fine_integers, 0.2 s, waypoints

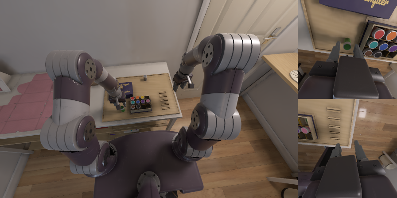R 403 -256 180, 1 1 -100, 28 -96 0, 44. L 385 134 80, 1 0 -100, -1 -100 0, 44. Base. Camera 9 -10 746, 51 -7 -86, -13 -99 0
40344,-25566,18038,-31070,-4372,-158,4403,38457,13421,8015,-31411,185,-121,4392,0,0,0

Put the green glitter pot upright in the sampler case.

40362,-25569,18030,-31072,-4372,-156,4403,38405,13307,6307,-31408,182,-104,4393,7,4,0
